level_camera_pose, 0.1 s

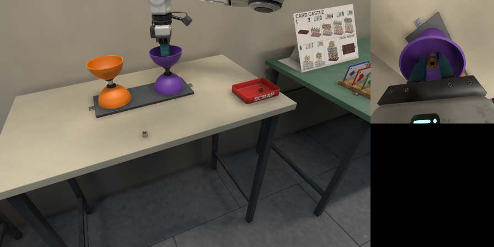R -87 320 829, 0 100 0, -1 0 -100, 33. Base. Camera 461, -3 61 79, 100 5 0
R478580457500600500499500400033 B500500500

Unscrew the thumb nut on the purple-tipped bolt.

R478580457500600500500500400000
